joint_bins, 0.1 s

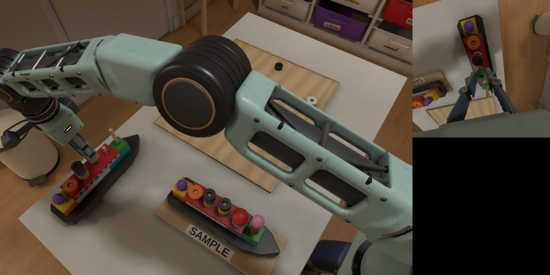R joints -6 66 18 46 -23 72 -71, 692 122 147, 0 -11 -99, 100 5 -1, 27. Torso joints 386. Base. Camera 218 230 767, 35 -42 -83, -79 -61 -2

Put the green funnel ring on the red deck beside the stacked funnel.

128 130 128 129 128 125 128 25 128 128 128 128
